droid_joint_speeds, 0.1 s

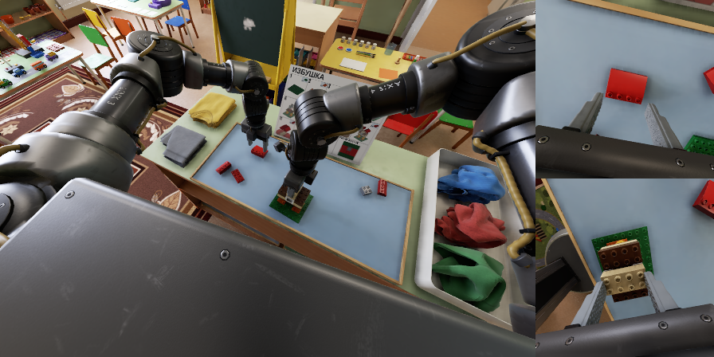R joints 102 -8 -114 107 -62 4 -53, 409 23 143, 0 0 -100, 97 -23 0, 57. L joints 88 24 -111 80 -68 2 137, 584 226 72, -1 0 -100, -18 -98 0, 63. Torso joints 726. Base. Camera 129 21 665, 47 16 -87, 33 -95 0

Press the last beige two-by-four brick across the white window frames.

[-0.05, 0.00, -0.05, -0.05, 0.02, -0.03, -0.08, 0.84, 0.00, -0.01, 0.00, -0.03, 0.00, 0.01, -0.01, 0.43, 0.000, 0.000, 0.000, 0.00]
